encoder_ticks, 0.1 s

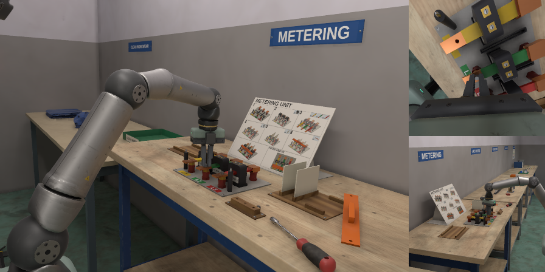R joints -8 29 12 74 -6 78 131, 593 157 65, 0 1 -100, 93 -36 0, 9. Torso joints 362. Base. Camera -48 -696 385, 58 79 -21, 81 -58 4
1959,2377,2188,2887,1983,2934,3540,9,362,0,0,2048

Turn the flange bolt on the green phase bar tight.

1951,2379,2178,2882,1984,2940,3579,24,361,0,0,2048
